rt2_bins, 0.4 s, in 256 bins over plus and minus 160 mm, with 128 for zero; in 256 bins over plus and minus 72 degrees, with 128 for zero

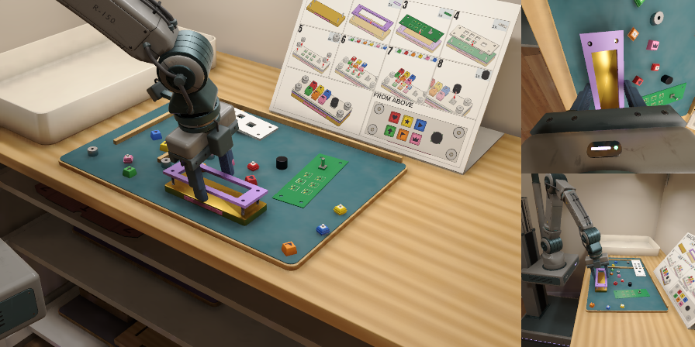R 438 -226 830, 22 5 -97, 96 16 23, 57. Camera -167 -991 1428, 58 63 -52, 73 -68 0

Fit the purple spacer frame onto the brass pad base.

0 128 128 121 128 128 128 131
